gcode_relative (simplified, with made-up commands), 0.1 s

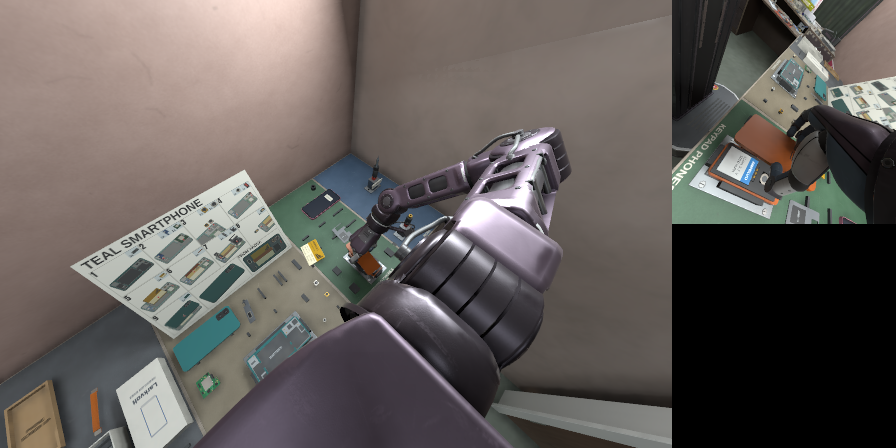R 256 -312 89, 1 -3 -100, 10 99 -3, 26, tips 14 13 91, 13 67 92, 6 37 54, -8 35 48, -18 34 44. Base. Camera 100 -52 708, 40 -38 -84, -69 -72 0

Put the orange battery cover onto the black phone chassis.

G91 G1 X-0.1 Y-6.3 Z-4.3 A0.9 B1.0 C1.8 S11.2
